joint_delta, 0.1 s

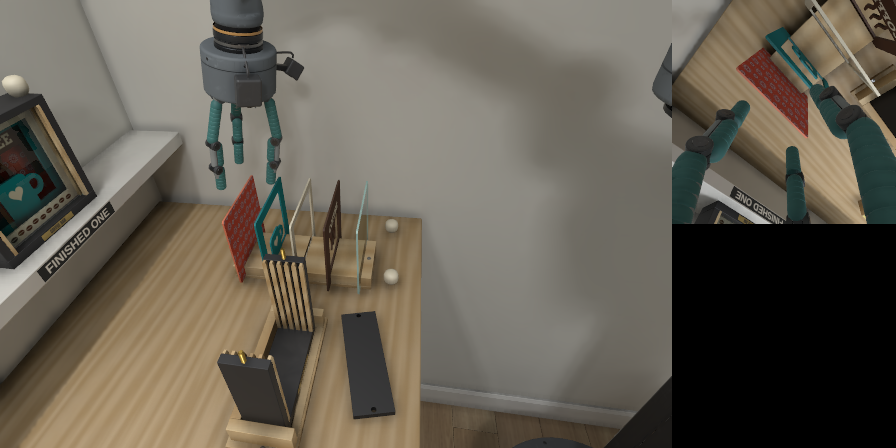R joints 46 -15 62 53 -14 65 -127, 649 -372 211, 17 -3 -98, -96 22 -17, 76. Torso joints 909. Base. Camera 511 190 547, -1 -77 -64, -100 6 -5

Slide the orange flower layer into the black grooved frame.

R501499516499512472503500 B500500500
